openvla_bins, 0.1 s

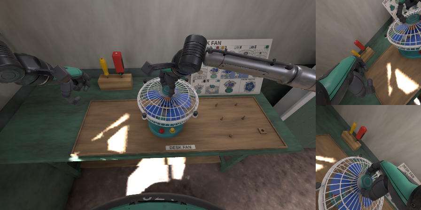R 38 -61 518, 3 64 77, -30 -73 61, 43, tips 16 17 124, 24 74 125, 7 75 125, -10 42 59, -22 41 53. L -252 -30 465, 0 64 76, -23 74 -63, 14, tips 18 -26 107, 17 -68 108, 6 -43 74, -10 -40 66, -21 -39 59. Base. Head 0 49. Camera 1427, 0 -64 -77

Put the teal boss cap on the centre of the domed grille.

128 128 128 128 128 128 114 128 126 128 128 130 128 128 130 128 128 128 128 128 128 128 128 128 128 128 128 128 37 128 128 128 128 128 128 128 128 128 128 128 128 128 128 128 128 128 128 128 128
